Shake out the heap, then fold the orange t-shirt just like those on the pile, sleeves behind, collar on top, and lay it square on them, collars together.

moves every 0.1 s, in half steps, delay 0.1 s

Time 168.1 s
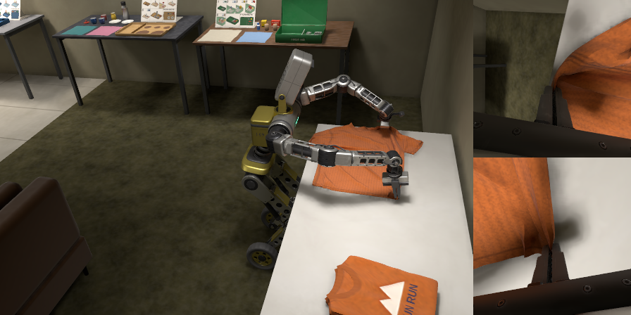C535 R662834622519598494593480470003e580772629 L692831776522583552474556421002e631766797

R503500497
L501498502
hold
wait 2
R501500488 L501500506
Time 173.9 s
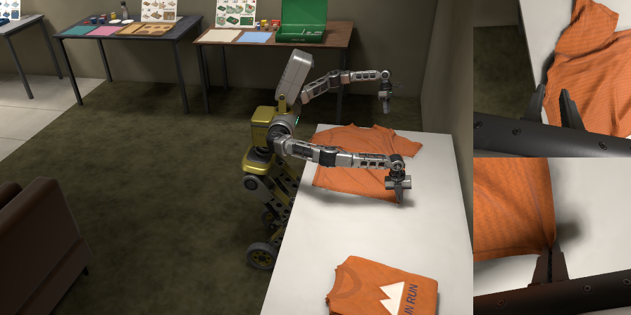C535 R662834615519598494593480470003e580774630 L693808778503594465433476429024e623768820

L498474496512530488500
L497474497512530488500
L497476499512530488500
L499474498512532488500
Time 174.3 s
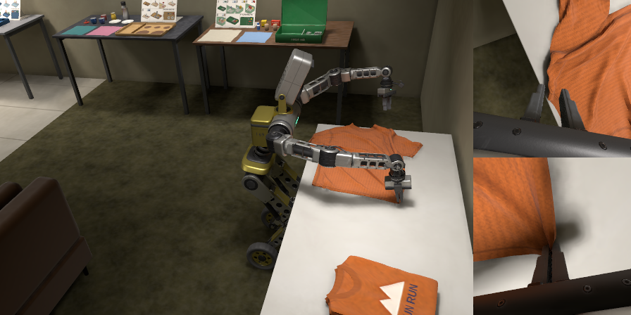C535 R662834615519598494593480470003e580774630 L692802778505596473417489445024e623764818

L498474496510532489500
L498474496510530489500
L498474496512530488500
L499472498512530488500
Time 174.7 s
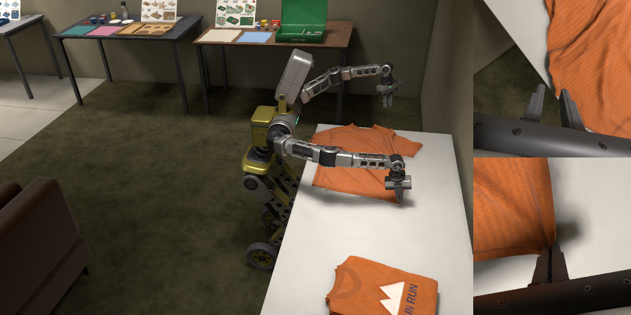C535 R662834616519598494593480470003e580774630 L692797777508598480406501466024e623761816

L499474498510530489500
L499474498510530489500
L500474496512532488500
L500474496512532488500e496480495
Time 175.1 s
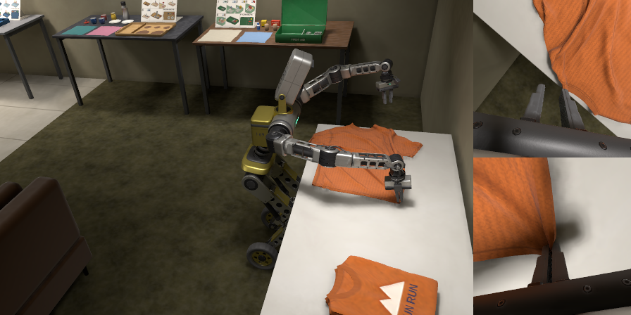C535 R662834615519598494593480470003e580774630 L692791777513598485401511489024e623759815

L498472496512530488500
L499472498510530489500
L501474497510530489500
L500474496510530489500
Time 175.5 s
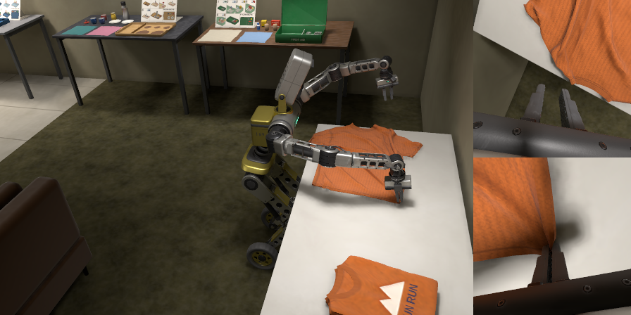C535 R662834615519598494593480470003e580774630 L692785776518598490403520513024e622755815

L498472496512530488500
L498478496508524490500
hold
hold
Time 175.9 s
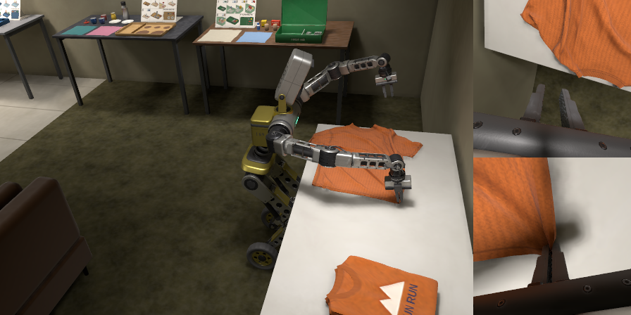C535 R662834615519598494593480470003e580774630 L691781775524597492408525530024e621754815

L501500502500500500500
hold
L500500500
L503510488496494502531
L508524470487482501500
L513536457483472501500
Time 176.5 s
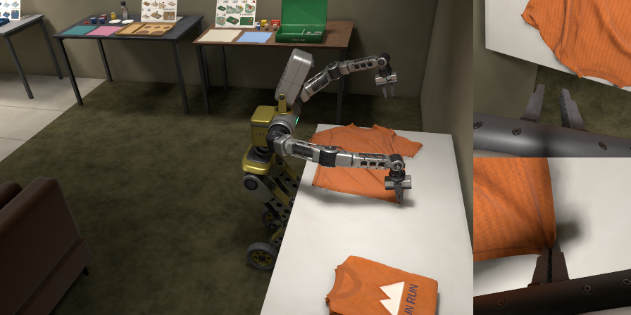C535 R662834615519598494593480470003e580774630 L692782774523597491407525526053e622755814

L515540451481470502500
L514538450480472500500
L513538452480472500500e506512493
L514538454480472500500
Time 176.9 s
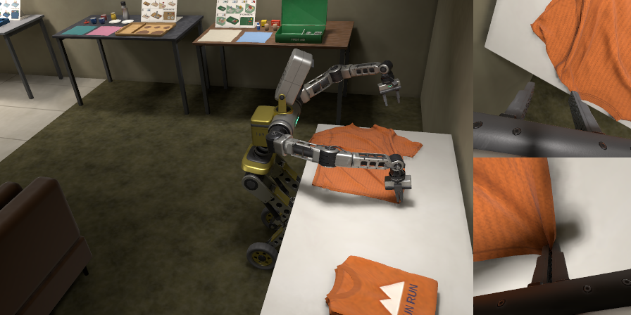C535 R662834615519598494593480470003e580774630 L695790763526595483404526502055e624758812

L515538451480472500500
L513538452481472502500
L513538452481470502500
L516536453480470500500
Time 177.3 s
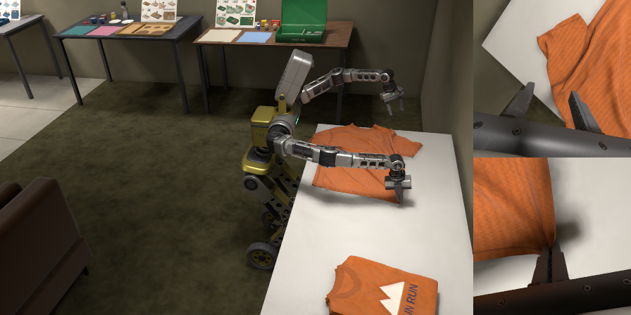C535 R662834615519598494593480470003e580774630 L698799753529592475406524477055e626762810

L516538453480472500500
L514538454480472500500
L513538452480472500500
L514536454481472502500
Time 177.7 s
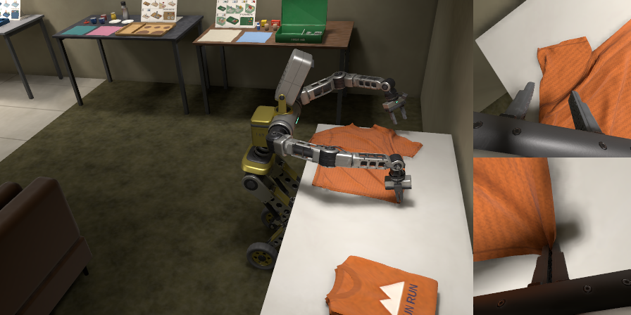C535 R662834615519598494593480470003e580774630 L702807743535588469413518454055e628767806

L516536453481472502500
L517538455480470500500e508512479
L515538456480470500500
L514536454480472500500
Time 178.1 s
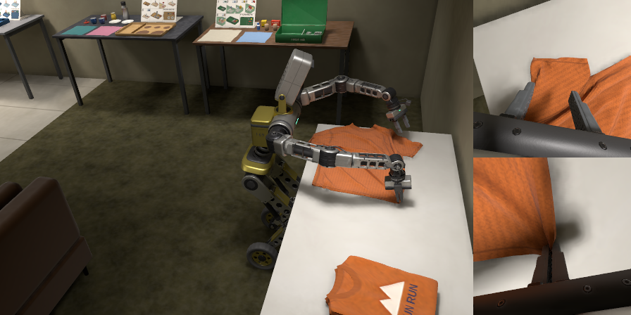C535 R662834615519598494593480470003e580774630 L705815733541584465425509434055e630770801

L514536454480472500500
L513528466485478500500
L506514484
hold
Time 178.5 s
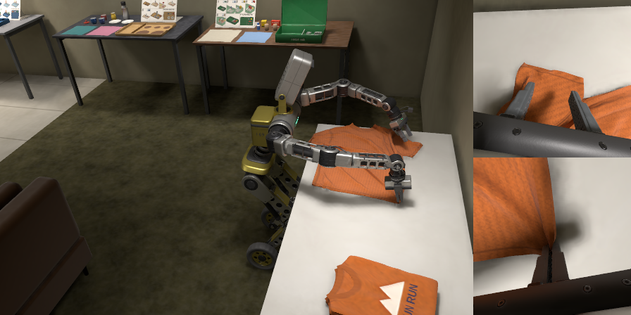C535 R662834615519598494593480470003e580774630 L708822724547580463438500422055e632774797

L500500500500500500500
hold
hold
L513516494501500502500
L529532487502500504500
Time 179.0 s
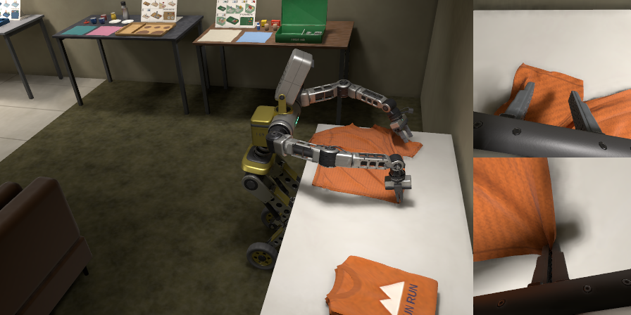C535 R662834616519598494593480470003e580774630 L709823724547580463438500421055e632774795

L536542484503500503500
L533538485503500501500
L520534491
L509530496
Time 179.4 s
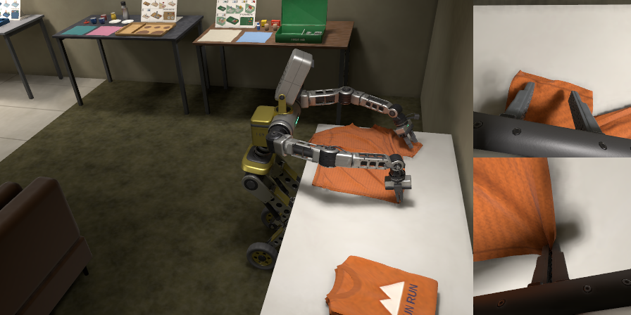C535 R662834615519598494593480470003e580774630 L715832721546581464438500421055e633781784

L504528498500500500500
L504526498
L501516497
hold
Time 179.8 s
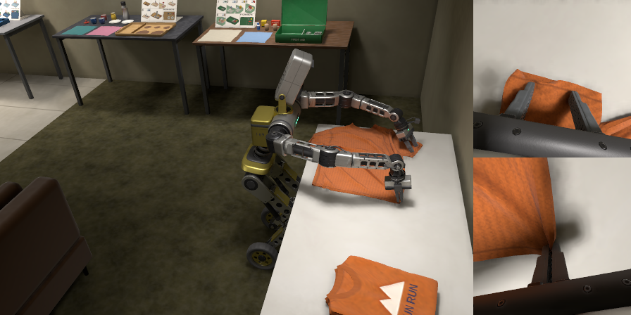C535 R662834615519598494593480470003e580774630 L716836720546581464438500421055e633783782

hold
L498506501501500502490
L498506501501500502490
L500506500500500500490
L500506500500500500490
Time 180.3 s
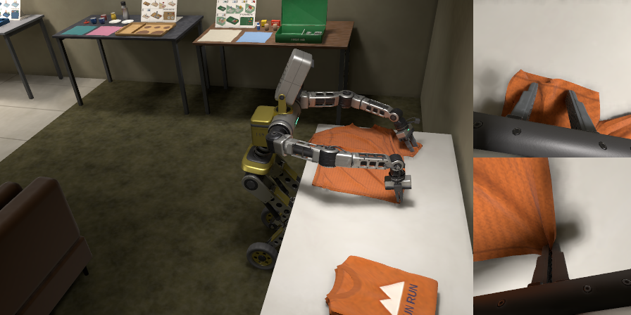C535 R662834615519598494593480470003e580774630 L716836720546581464438500421035e633784782

L498506501501500502490
L498506501501500502490
L500506500503500501490
L500506500503500501490
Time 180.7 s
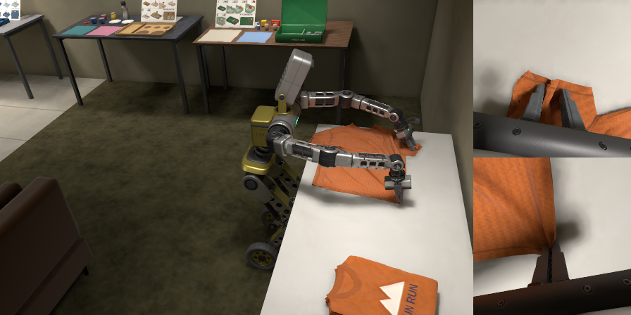C535 R662834615519598494593480470003e580774630 L716836720546581464438500421025e633783782

L498506501500500500490
L498506501500500500492
L498506501501500502494
hold
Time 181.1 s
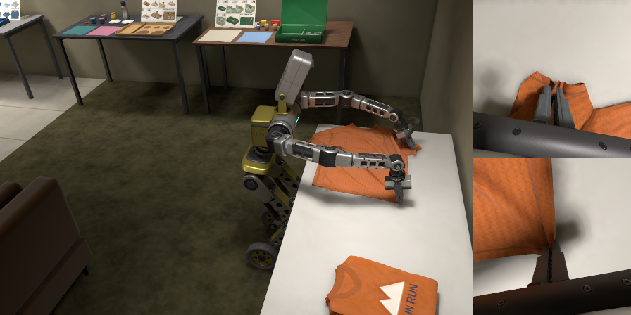C535 R662834616519598494593480470003e580774630 L716836720546581464438500421004e633783782

hold
hold
hold
L498506501501500502490
hold
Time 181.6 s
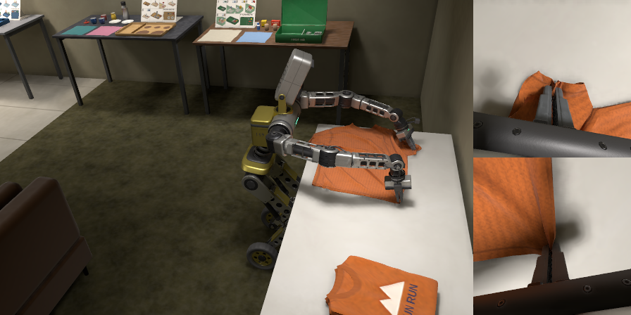C535 R662834615519598494593480470003e580774630 L716836720546581464438500421004e633784782

hold
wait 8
R498496501501500502500 L502486499499498498500
R496490502502500505500 L504468498498496495500e501476513
R496488502502500505500 L506454499497494493500
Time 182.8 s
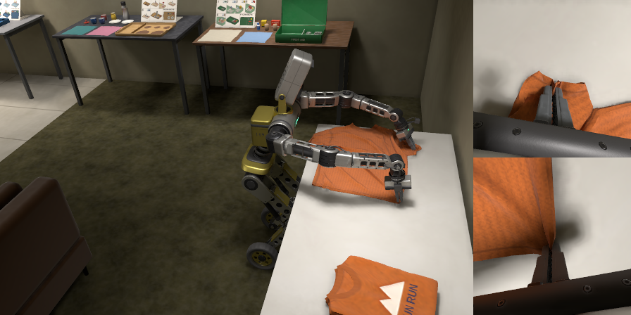C535 R662833616518598495593481470003e581774631 L716834720547581464439500421004e633781783

R496488502501500506500 L506456499495494494500
L504472500497496497500
hold
L499500498
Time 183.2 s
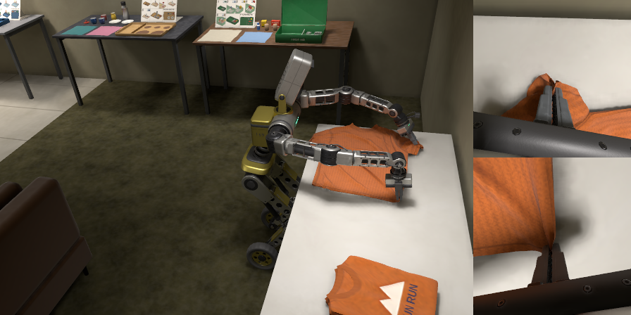C535 R661831616514599495594485470003e582773632 L717827720551578464442500418004e633778785

hold
hold
hold
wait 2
R496494500499500498500 L485482505499494498500
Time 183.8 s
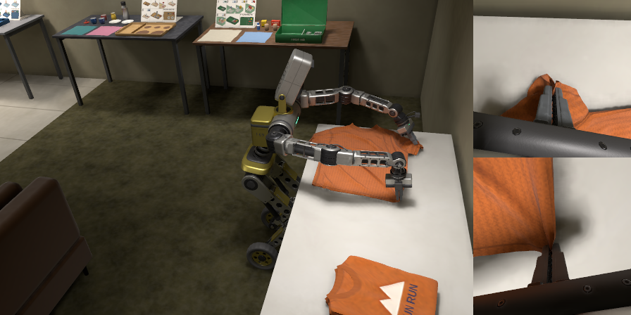C535 R661831616515599495594485470003e582773632 L717827720551578464442500419004e633778785

R492490501498500495500e479480477 L468466508499490498500
R490486502499500492500 L463456510499490498500
R491488504499500494500 L463460510499490498500
R491490504499500494500 L463462510499490498500
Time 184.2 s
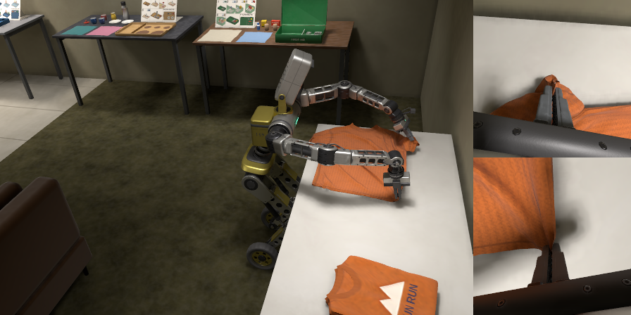C535 R659829616519598494593481470003e577770627 L710819722555577467448500415004e632771794

R491488504497500493500 L463460510499490498500
R490488502498500495500 L465460509499490498500e489464525
R490488502499500494500 L463462510499490498500
R485490505498500490500 L451468513499488498500
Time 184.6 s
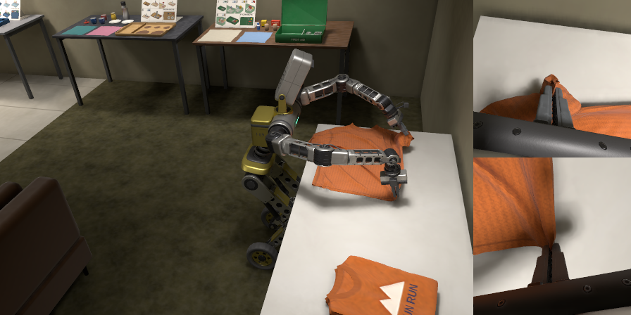C535 R657826617523597493592476470003e572767623 L702810724558575470454500411004e630764800

R481492506495500489500 L439474516499486498500
R479492507496500486500 L434476519499486498500
R477494508496500486500 L434478519499486498500
R477492508497500488500 L433476517499488498500e484476527
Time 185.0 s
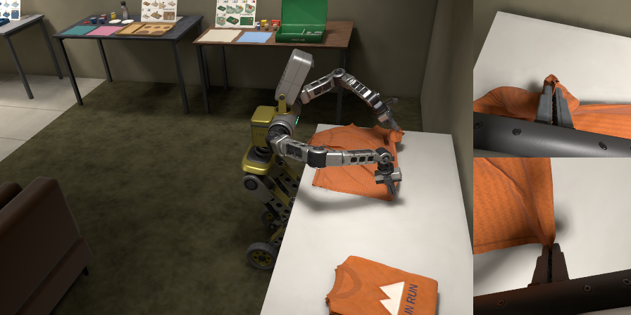C535 R652825619532594489589466471003e563765617 L688805728563574476464500407004e626759808

R480494509497500488500 L435480516499488498500e484476523
R482500508496500486500 L438500517500488500500e489486518
R481508506496500486500 L440522518501488502500
R483510506497500488500 L442532517502490504500
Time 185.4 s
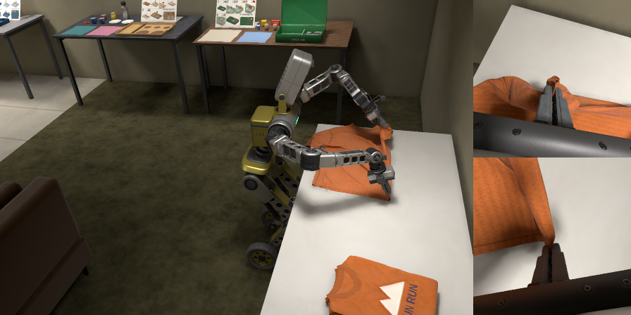C535 R648825620541590487586457472003e556765613 L674804731565573481472500404004e624756812

R483510506497500488500 L441532516502492504500
R483510506494500487500 L441532516502490504500
R483510506494500487500e474500490 L441532516502490504500e499500503
R485510507497500488500 L448536515502492504500e500502500
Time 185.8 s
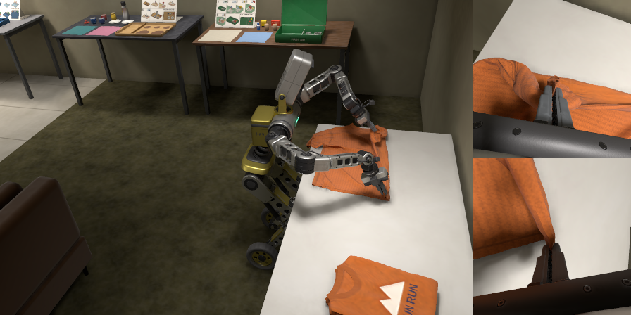C535 R644827622549586484581448474003e550766610 L661811735564575486478500402004e623757814

R487512506498500490500 L451540513501496506500e502508499
R488514503499500492500 L451544513501496508500
R486514504497500493500 L452544515501496506500
R486514504497500493500 L452546515502494505500
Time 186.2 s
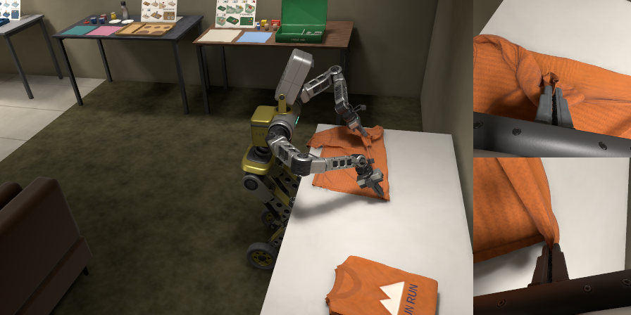C535 R642830623555582482578443475003e546767609 L651820738562578488481500402004e624760814

R488512503499500492500 L456542514502494505500
R492508501499500494500 L472526506
hold
L500500500499500503500
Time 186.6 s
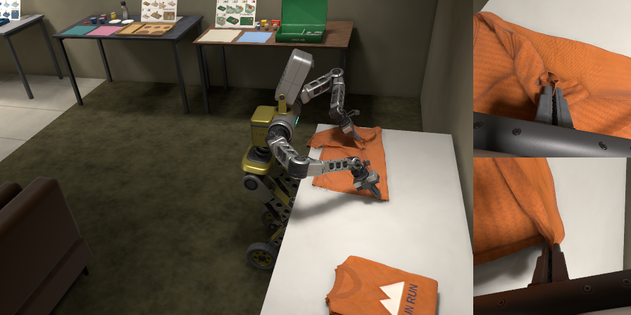C535 R640831623558579482575439475003e543769608 L644826740560579490484500401004e625762813

hold
hold
hold
R492504506498500495500 L506522504502500504500
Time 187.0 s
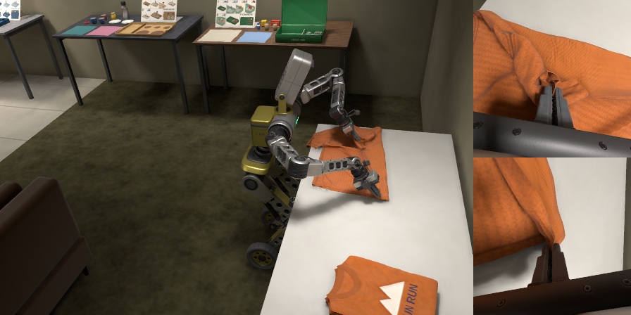C535 R640831623558579482575439475003e543769608 L644826740559580490484500401004e625762813

R483508510496500491500 L510540508502500510500
R485508507497500493500 L510530507e500508504
L503510503
R500500500
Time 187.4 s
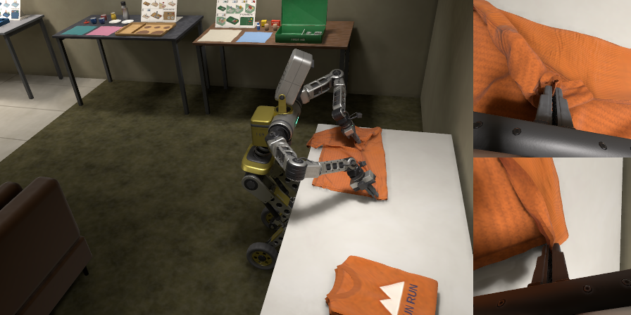C535 R637832625562576480573435477003e540771607 L646832741556582490483500401004e625764814

hold
hold
hold
R500500500500500500519 L500500500500500500524
hold
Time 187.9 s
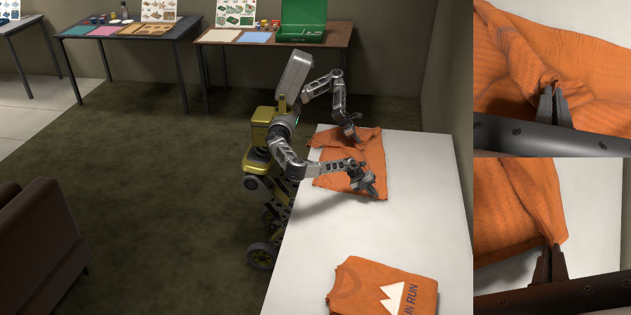C535 R637832625561576480573435477022e541771607 L646832741556583491483500401018e625764814

hold
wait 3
R497496499 L498494501
R484478503502500505500 L491464504502500504500
R468456506504500509500 L484432507501500506500
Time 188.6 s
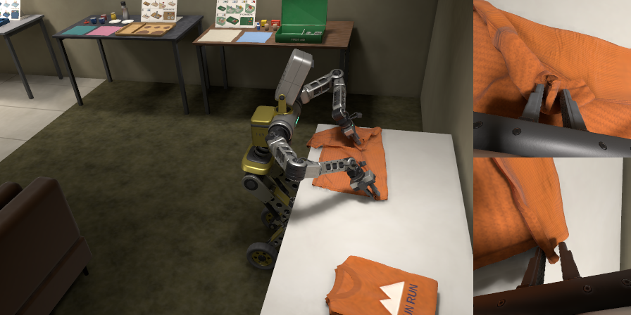C535 R637832625561577480573436477022e539770607 L646831741555583491483500401028e624763815

R461446507505500511500 L480416509501500506500
R463448506504500514500 L482418513502502505500
R469454505504500514500e483478501 L489438520505514506500e471472533
R473460503503500512500 L497458528510526507500
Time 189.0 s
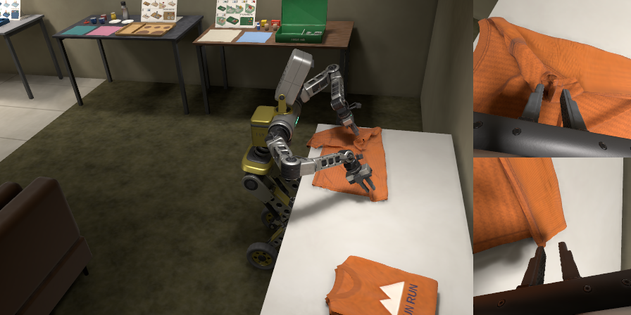C535 R629821626554582483578443475022e533766606 L642813743551585491481501402028e619756821

R477464502503500512500 L501468532511532506500
R478464501503500512500 L503468531511534506500
R478462501503500512500 L503468531511534506500
R478464501504500509500 L501470532511534506500
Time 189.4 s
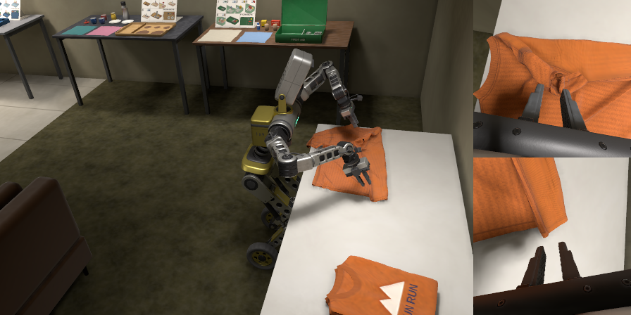C535 R624812626547587485583451473022e531764607 L642806750544588486458507409028e612757831

R478464499504500509500 L501470532513534505500
R478464499503500512500 L501468532513534505500
R478464501503500512500 L501468532511534506500
R478464501503500512500 L502470534511534506500
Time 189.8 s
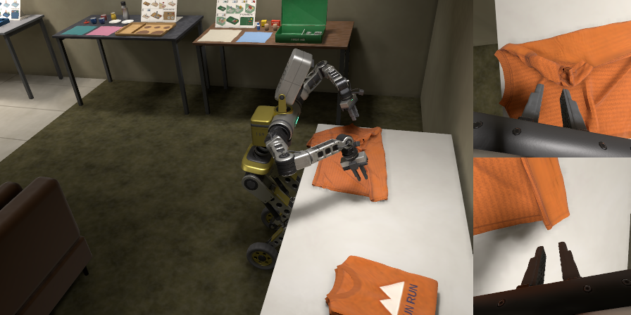C535 R619804627540591488587458472022e530762607 L642799757537592484437512424028e607759837

R478462501503502512500 L502470534511534506500
R477464502502500510500 L501470532511534506500
R477464502502500510500e496482506 L501468532513534505500
R476464500505500511500 L502468534513534505500e490496507
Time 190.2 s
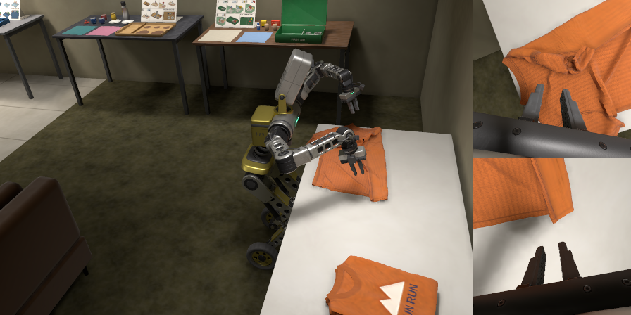C535 R614796627533594490589466471022e530759608 L643792764528594483419514443028e605760840

R478462501505500511500 L502468534511534504500e488494508
R478462501503500512500 L502468534511534504500
R478462501503500512500 L502470534513534505500
R478464501502500510500 L502468534513534505500
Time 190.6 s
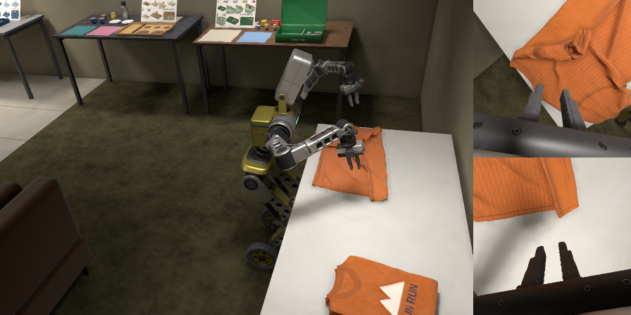C535 R609788627525597492592474470022e530755609 L643785772521597485407515467028e603759841

R476464500502500510500 L502468534511534506500
R476462500503500512500 L502468534511534506500
R478462501503500512500 L502470534511534506500
R478464501503500512500 L500468535513532505500
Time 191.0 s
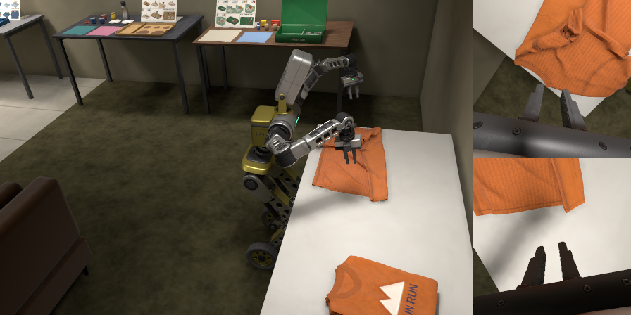C535 R604780627517598495594483470022e531752610 L643778779513599489401512493028e603758840

R477464502505500511500 L501468537513532505500
R477462502504500509500 L503468536511534506500e493476494
R478462501502500510500e500478511 L505468535511534506500e480460496
R478466501502500510500e499474513 L501470532511532504500e474452496
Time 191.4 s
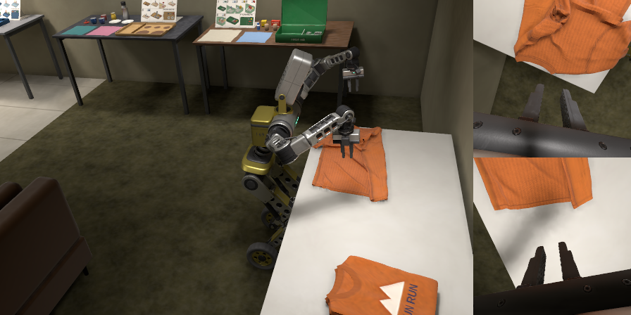C535 R599772627509600498595491470022e532748612 L644771787507600495402507519028e602753839

R487480499e500482509 L500482520508520503500e481468497
R496494500501502502500 L501494508
R500500500501500502500
hold
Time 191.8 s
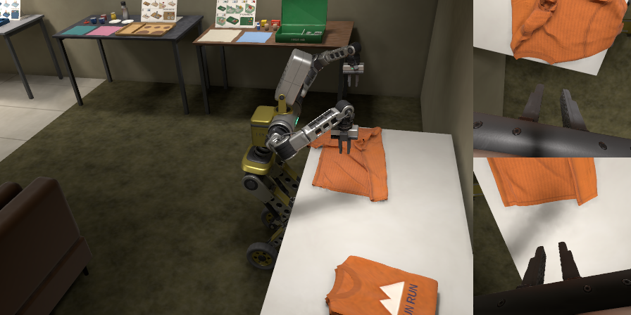C535 R597768627505600499595494469022e531746613 L644768791504600499405505531028e599748838

hold
L519528483500500500516
L538556467
L549568463501500502500
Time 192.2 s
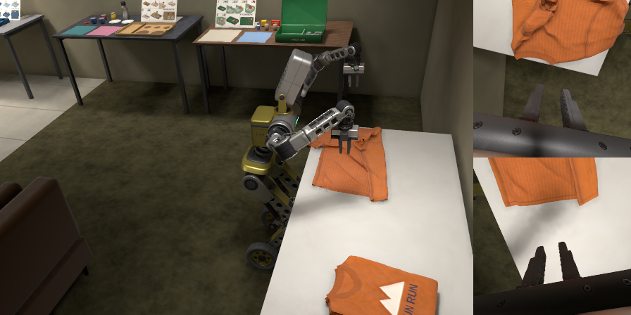C535 R597768628505600499595495470022e532746613 L647772789504600499405505531044e602749837

L547564463501500502500
L547564463501500502500e529498472
L546564462
L546564462499500503500
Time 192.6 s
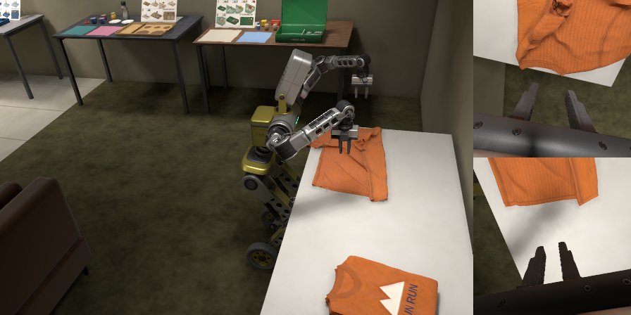C535 R597768628505600499595495470022e532746613 L657786780503600500405503531044e609750831

L547566463
L547566463
L545564464500500500500
L545562464501500502500
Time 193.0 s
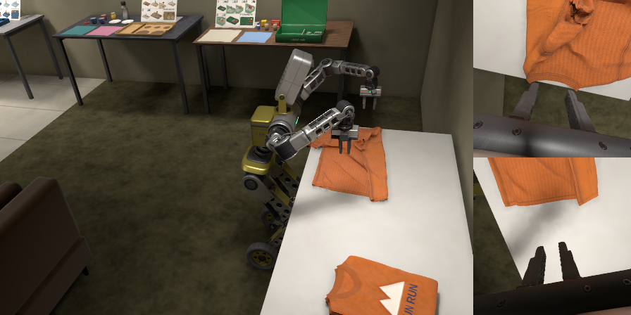C535 R597768628505600499595495470022e532746613 L667801772501600500405501531044e617753822

L543560465e533512452
L527538477
hold
hold
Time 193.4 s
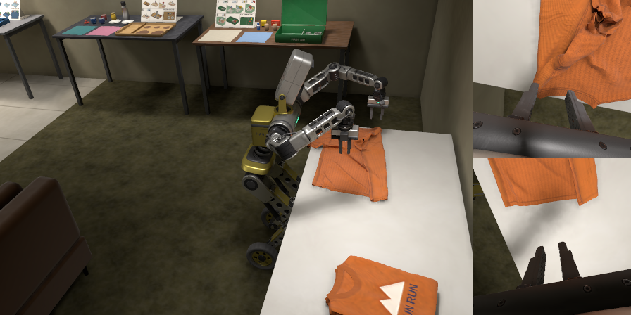C535 R597768627505600499595495470022e532746613 L674811766500600500405500531044e621755816

hold
hold
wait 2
L501498502
hold
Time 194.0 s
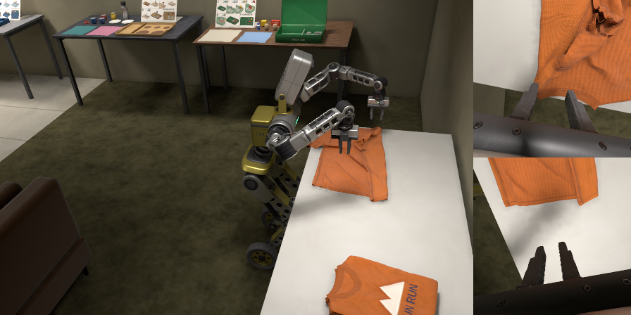C535 R597768627505600499595495470022e532746613 L674811767500600500405500531044e621755816

hold
hold
L493516494500512500508
L488534488500526500500
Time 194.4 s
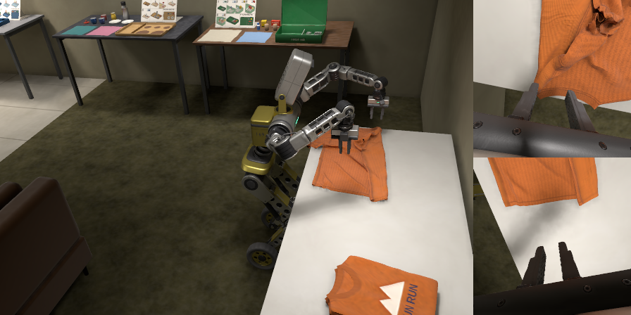C535 R597768627505600499595495470022e532746613 L674811766500600500406500534045e621755816

L487540486501532502500
L486538484500532500500
L486538484500530500500
L488540488500528500500
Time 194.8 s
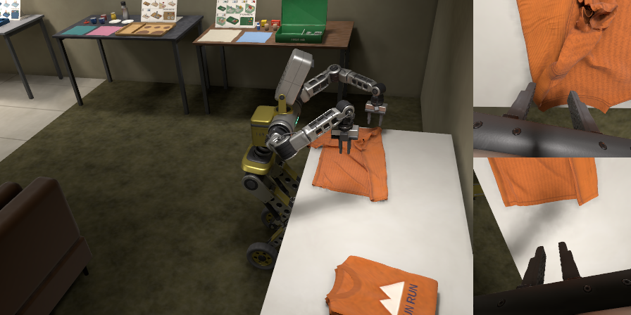C535 R597768627505600499595495470022e532746613 L671820763500600500417500555052e623759816

L491542491500518500500
L497544497e505512498
L499546498e505510496
L499544498
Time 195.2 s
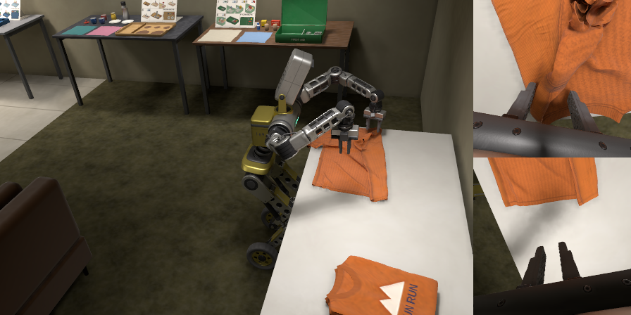C535 R597768628505600499595495470022e532746613 L670830762500600500421500562052e624762816

L500528500
hold
L500500500
L500500500
L500500500500500500490
